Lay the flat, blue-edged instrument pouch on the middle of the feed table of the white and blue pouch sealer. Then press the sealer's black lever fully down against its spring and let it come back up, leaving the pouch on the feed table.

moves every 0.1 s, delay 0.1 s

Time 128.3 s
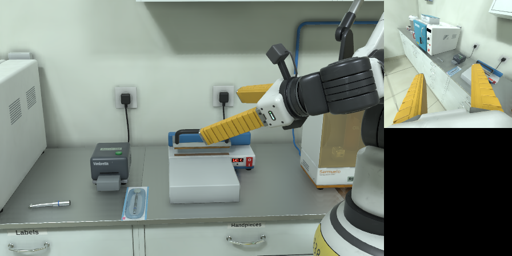C518 R515561451433537565555465576111e619476470

hold
R499502504498502502500
R496505509496506506500
R493508515493510510500
R491510519491513513500
R490512523489516516500
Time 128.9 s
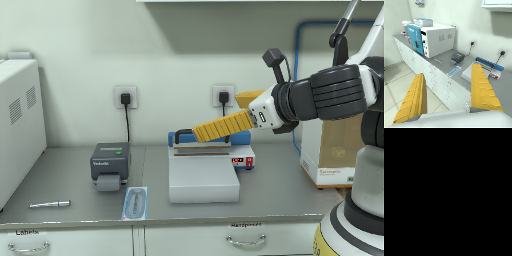C518 R512564457438534570568480570111e613474462

R489514525488517517500
R488516526487518518500
R489516526487518518500
R489515525488518518500
R489516526488519519500
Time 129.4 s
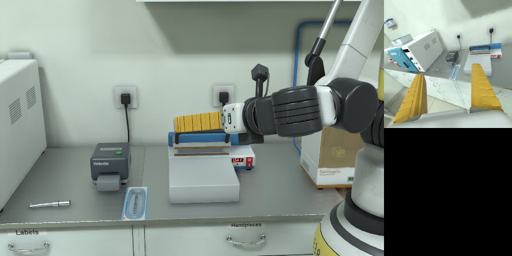C518 R507572471450533580587520546111e594473449

R488517525488519519500
R489517524488518519500
R490517524488518518500
R489518524489518518500
R488519524489519519500
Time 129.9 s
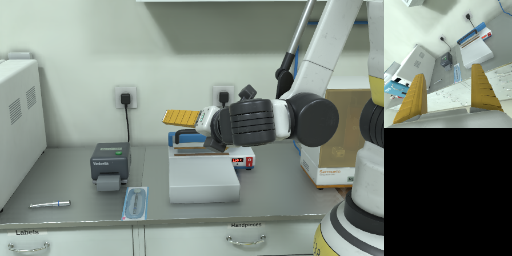C518 R501581484467536587582556508111e575477445

R488519523489519519500
R489518523489519519500
R489519523489519519500
R488519522490518519500
R488519522490518519500
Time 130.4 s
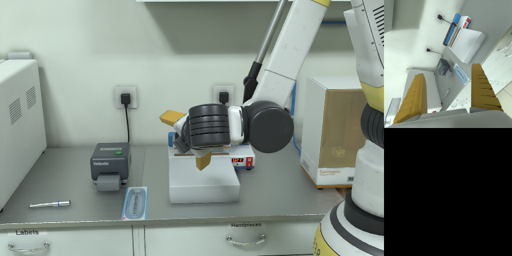C518 R495591497483544588554579471111e561482447

R488519522490519519500
R488520521490519519500
R487520520491519519500
R487520520491518518500
R487520520491518518500
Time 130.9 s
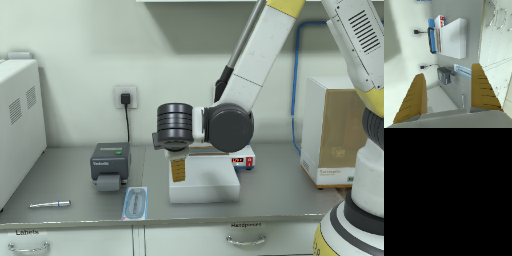C518 R488602508496555583509583445111e551488454

R487520520491519518500
R486520519491519518500
R485520518491519518500
R486521518491520519500
R485522519491520519469
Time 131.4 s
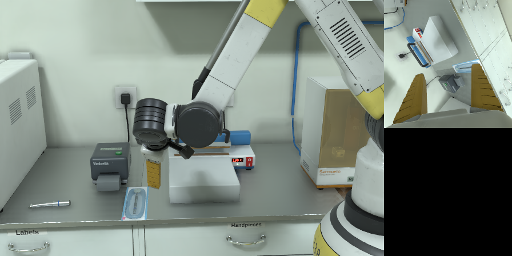C518 R481613519505568573461569439111e544494462

R485521518491519518500
R485521517491520517500
R484521517491521517500
R483522517492520517500
R484521516492520517500
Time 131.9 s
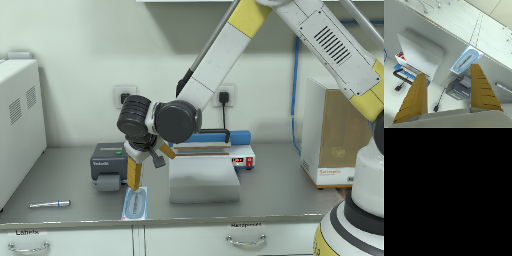C518 R471626529506581558419538456080e538501471

R485520515492520517500
R485520515492520517500
R485519514492518516500
R487516512493516513500
R489514510494513511500
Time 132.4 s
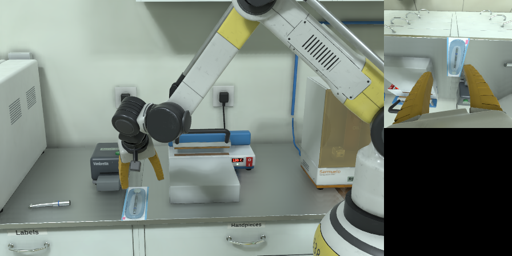C518 R464635536501589547402511482080e534507479

R491511507495510509500
R493508506497508507500
R496504504498505504500
R498502501
hold
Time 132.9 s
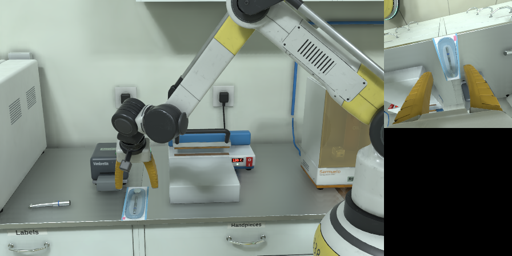C518 R461639538498591542400500494080e533510482

hold
R500501501
R497506506
R494513511
R493521514
R495526514
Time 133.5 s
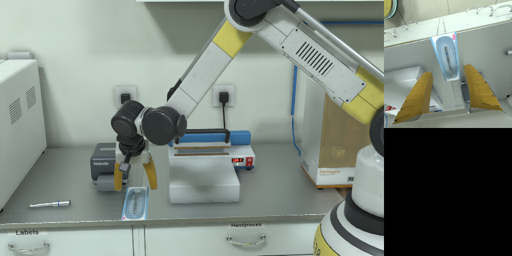C518 R459643542498591542400500494080e530515485

R498525512
R500521510
R500516508
R499510505
R499505502
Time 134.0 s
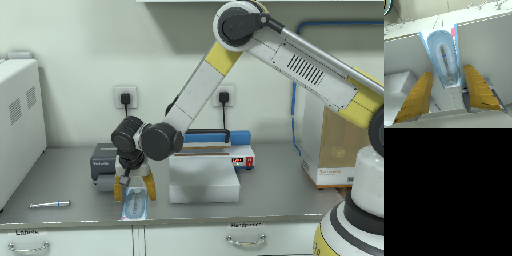C518 R458654547498591542400500494080e527524489

R500501500
R501500500500499500460
R500500500500499500460
R500500500500500500460
R500500500500500500460
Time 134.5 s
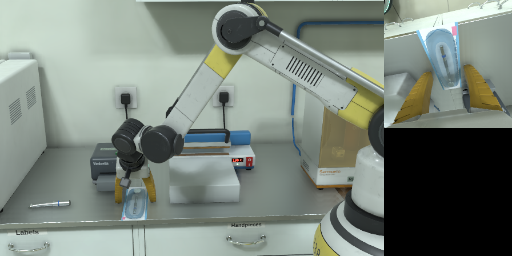C518 R458655548497591542400500493070e527524489

R500500500500500500460
hold
hold
hold
hold
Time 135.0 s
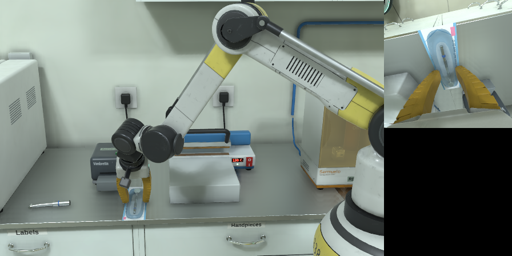C518 R459655547498591542400500493036e527524489

hold
hold
hold
hold
R500490500
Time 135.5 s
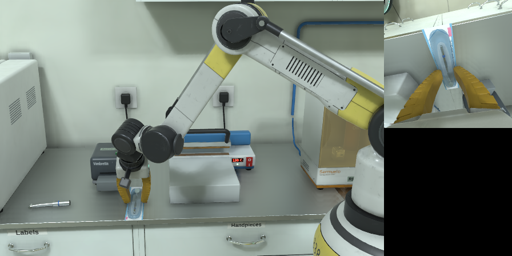C518 R458655548498591542400500493029e527524489

R500478500500500500490
R501466500
R504460500
R512455501
R522455503
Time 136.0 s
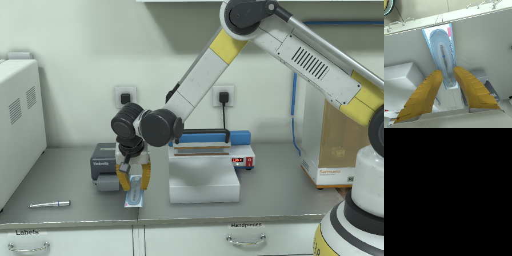C518 R459640548498591541400500493028e534511486

R535466506500500501490
R545480508500501500490
R551492511
R553499513
R552504515
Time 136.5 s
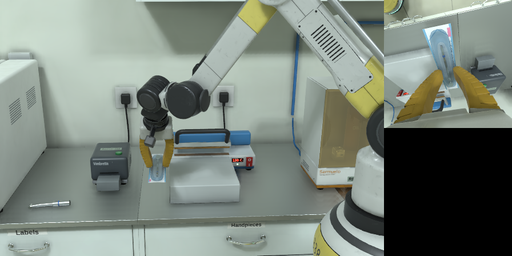C518 R484627552497591541400499494027e549497486

R550507517
R544509519
R537510521
R527511523
R519510522
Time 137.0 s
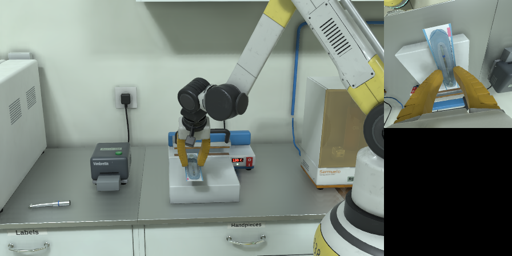C518 R504631561497591541400500494027e556496493

R511509519
R505507515501500500500
R501504509
hold
R500499500
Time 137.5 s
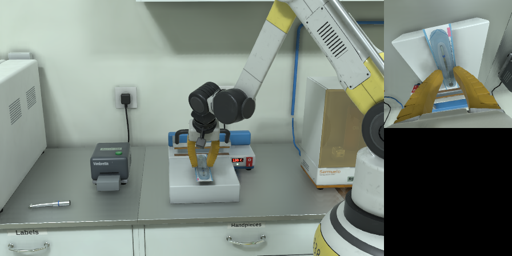C518 R508635569498591542400500494027e556498498

hold
R500501501
R501504506
R501507512
R501508518
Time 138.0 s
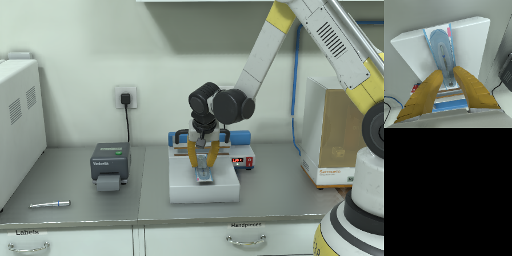C518 R508636571498591542400500494027e555500500

R501507522500499500500
R500505522
R499503520
R499502515
R499501511500500500540
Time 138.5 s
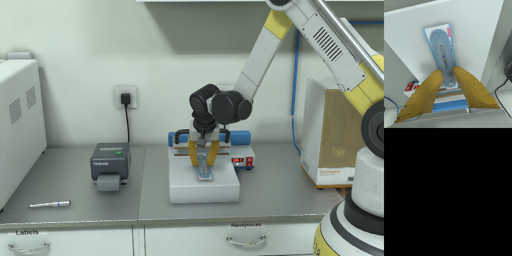C518 R508639581497591542400500493027e555504505

R500500506
hold
R500500500
hold
hold
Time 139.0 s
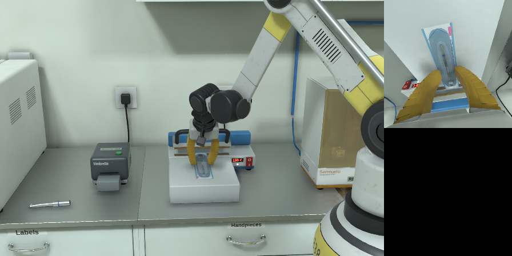C518 R508639583497591541400500493060e555505506

hold
hold
R500488500
R500475500500500500460
R501463501499500500460
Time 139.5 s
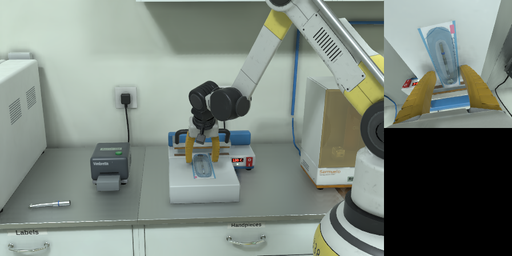C518 R508634583497591541400500493064e557501504

R502456503498500500460
R502456506497500500500
R502458509497500500500
R502470515497500500460
R502483521498500500472
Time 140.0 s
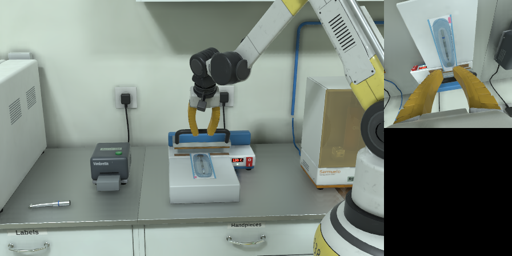C518 R509613587498593536400500493025e566492497

R500496521
R499504516
R500505508
hold
hold
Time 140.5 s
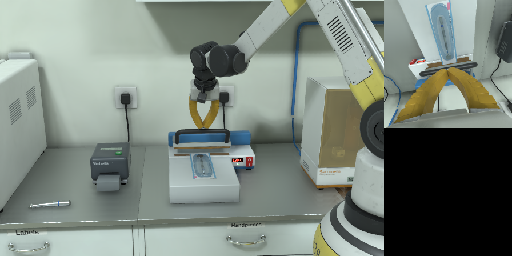C518 R509613594498594535400500493000e566494500

hold
hold
hold
R500505500
R500511500
R499514498
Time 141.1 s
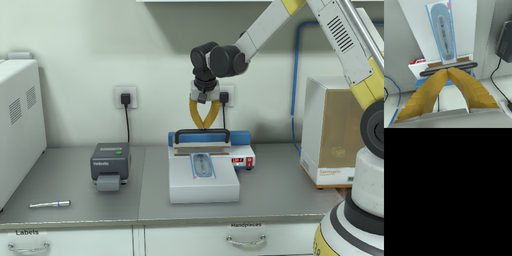C518 R509614594498593535400500493000e565495501

R500514496
R500513495
R500513496
R500513497
R500512498
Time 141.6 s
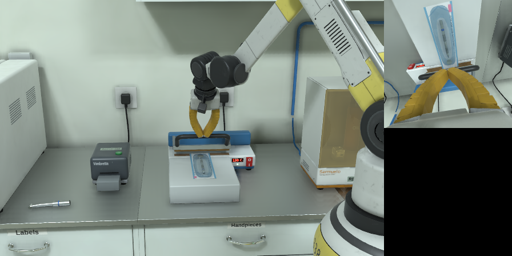C518 R509621592498593536400500493000e563497503

R500511498
R500511499
R500509500
R500508501
R500507502
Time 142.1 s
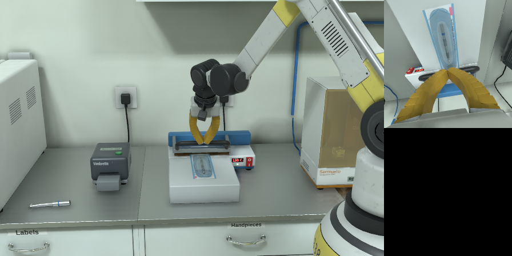C518 R509625590498593536400500493000e562499504

R500506502
hold
hold
hold
hold
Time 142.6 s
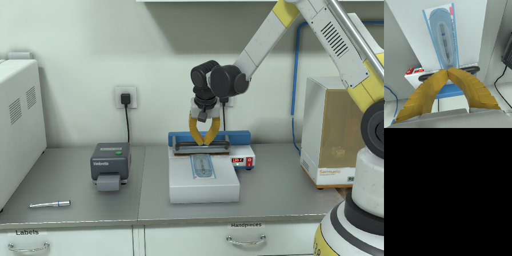C518 R510626591498593536400500493000e561499504

hold
hold
hold
hold
hold
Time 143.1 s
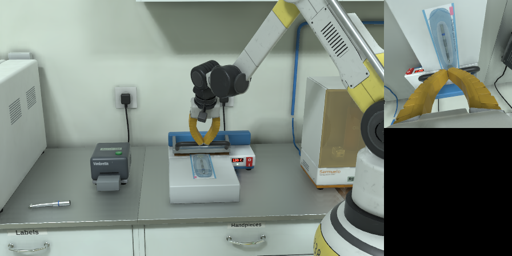C518 R510626591498593536400500493000e561499504

hold
hold
hold
R500499503
R500492504
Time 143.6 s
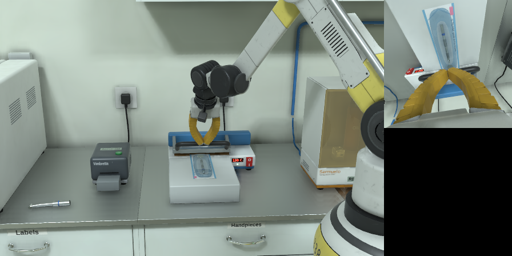C518 R510625591498593536400500493000e562499504

R500484506
R500478506500501500540
R500473505500501500540
R500470502500500500540
R500470493501500500540
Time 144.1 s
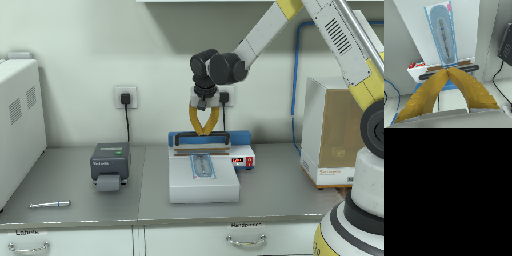C518 R509614593498594535400500494012e566494500

R501472485502500500540
R502479477503500500540
R502487474503500501540
R501493473502500500540
R502496475502500500540
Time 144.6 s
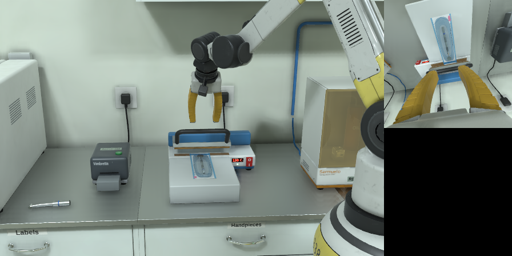C518 R510603583497592539400500494079e571486489

R501498477502500500527
R502499480
R501500483501500500500
R501501486
R501500492
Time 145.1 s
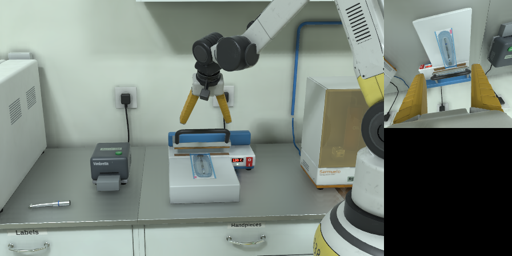C518 R511602572497591542400500494110e573482483

hold
hold
hold
hold
hold
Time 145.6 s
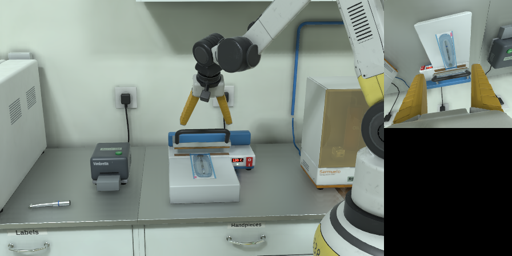C518 R511602571497591542400500494110e573482482

hold
hold
hold
hold
hold
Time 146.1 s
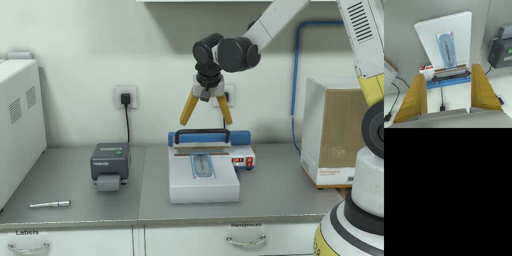C518 R511602571497591541400500494110e573482482

hold
hold
hold
hold
hold
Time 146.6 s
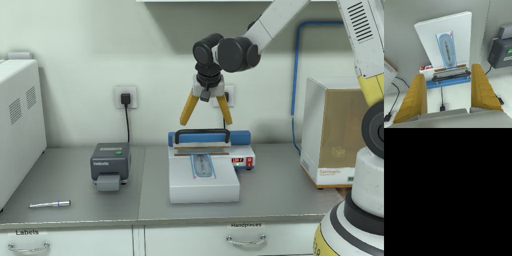C518 R511602571497591541400500494110e573482482

done
